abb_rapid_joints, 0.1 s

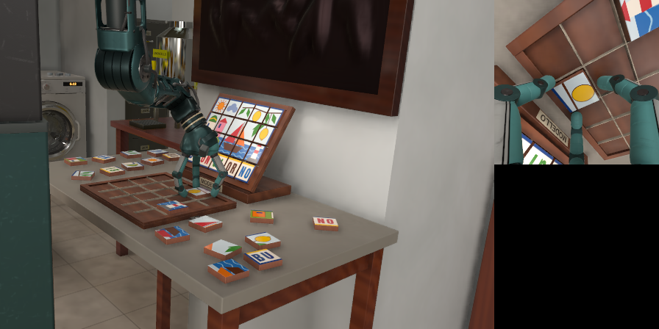R joints -44 -2 83 -41 -85 -81, 327 139 829, 2 0 -100, -64 77 -1, 68, tips 0 -43 152, 36 21 152, -37 21 152. Torso joints 841. Base. Camera -206 -912 1195, 52 82 -24, 85 -52 6
MoveAbsJ [-44.3,-2.1,83.4,-40.6,-85.4,-80.6], vmax, fine, tool0;
g_MoveTo 67.7;
Set_thumb [0.0,-42.7,152.2];
Set_index [35.8,20.7,151.8];
Set_middle [-36.7,21.2,152.2];
Set_torso [841.4];
Set_base [0.0,0.0,0.0];

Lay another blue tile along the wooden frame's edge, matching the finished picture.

MoveAbsJ [-44.3,-2.3,84.9,-40.6,-86.4,-81.4], vmax, fine, tool0;
g_MoveTo 69.0;
Set_thumb [0.0,-43.7,152.3];
Set_index [35.8,20.5,151.7];
Set_middle [-36.5,20.8,152.3];
Set_base [-0.1,0.0,0.0];
